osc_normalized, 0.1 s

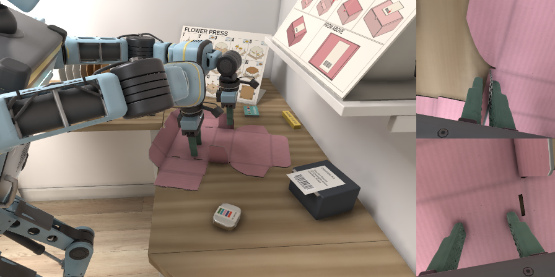R 528 89 15, 9 -4 -100, -36 -93 0, 56. L 672 205 36, 6 -2 -100, -36 -93 0, 10. Base. Camera 401 -663 517, 18 83 -53, 98 -21 2

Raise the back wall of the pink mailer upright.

[0.000, 0.000, 0.000, 0.000, 0.000, 0.000, -0.03, 0.000, 0.000, 0.000, 0.000, 0.000, 0.000, 0.87, 0.000, 0.000, 0.000]
